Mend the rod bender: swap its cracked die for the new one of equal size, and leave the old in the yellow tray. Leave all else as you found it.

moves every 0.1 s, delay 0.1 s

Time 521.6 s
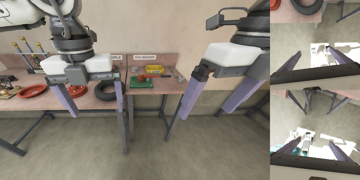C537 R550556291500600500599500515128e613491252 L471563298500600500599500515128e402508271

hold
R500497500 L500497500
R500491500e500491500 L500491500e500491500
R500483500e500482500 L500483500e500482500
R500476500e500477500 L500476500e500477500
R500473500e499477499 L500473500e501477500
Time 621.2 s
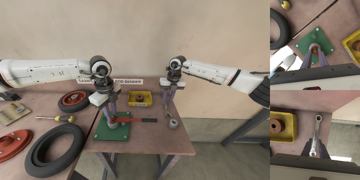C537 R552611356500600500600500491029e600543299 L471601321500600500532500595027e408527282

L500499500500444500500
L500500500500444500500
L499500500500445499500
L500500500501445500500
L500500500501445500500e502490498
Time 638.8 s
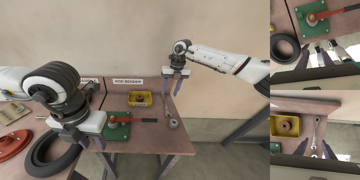C537 R552594356500600500599500490060e599536299 L465593284500600500599500489050e391524270

done
